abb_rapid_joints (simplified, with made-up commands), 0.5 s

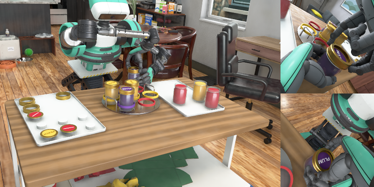R joints 129 13 -103 83 144 -105 -119, 421 -1 109, -1 -1 -100, -99 -15 1, 65, tips 15 7 124, 24 87 125, 6 87 125, -10 43 56, -22 42 51. L joints 34 58 -37 129 103 -27 32, 420 0 52, -32 -91 -26, -94 34 -2, 58, tips 15 -11 124, 21 -84 125, 4 -85 125, -12 -85 122, -27 -80 109. Torso joints 120. Base. Camera 1612 -965 580, -70 60 -37, 63 77 6
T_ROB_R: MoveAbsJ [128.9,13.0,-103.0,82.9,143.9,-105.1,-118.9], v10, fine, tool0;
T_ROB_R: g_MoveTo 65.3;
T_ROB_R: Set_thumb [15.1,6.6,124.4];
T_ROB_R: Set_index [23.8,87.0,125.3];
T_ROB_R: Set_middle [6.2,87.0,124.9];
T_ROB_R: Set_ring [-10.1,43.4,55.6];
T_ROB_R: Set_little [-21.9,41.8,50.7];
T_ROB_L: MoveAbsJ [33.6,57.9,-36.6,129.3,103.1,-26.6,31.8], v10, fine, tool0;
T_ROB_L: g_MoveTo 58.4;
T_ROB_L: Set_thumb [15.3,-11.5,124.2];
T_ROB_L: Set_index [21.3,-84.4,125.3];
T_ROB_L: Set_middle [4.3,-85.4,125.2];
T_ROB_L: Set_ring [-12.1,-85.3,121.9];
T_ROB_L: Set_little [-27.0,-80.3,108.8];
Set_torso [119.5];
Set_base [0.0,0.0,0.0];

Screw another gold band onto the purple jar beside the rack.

T_ROB_R: MoveAbsJ [129.1,30.4,-102.3,98.0,144.4,-77.4,-78.2], v150, fine, tool0;
T_ROB_R: g_MoveTo 50.7;
T_ROB_R: Set_thumb [16.1,21.9,123.5];
T_ROB_R: Set_index [22.9,78.6,125.3];
T_ROB_R: Set_middle [6.2,79.1,124.0];
T_ROB_R: Set_ring [-10.3,43.7,55.4];
T_ROB_R: Set_little [-21.3,41.3,50.9];
T_ROB_L: MoveAbsJ [33.1,57.9,-36.3,129.2,103.8,-26.7,31.1], v10, fine, tool0;
T_ROB_L: g_MoveTo 43.5;
T_ROB_L: Set_thumb [14.4,-51.3,113.2];
T_ROB_L: Set_index [20.0,-62.2,122.3];
T_ROB_L: Set_middle [4.6,-71.1,122.4];
T_ROB_L: Set_ring [-11.4,-78.1,121.3];
T_ROB_L: Set_little [-28.6,-79.4,109.0];
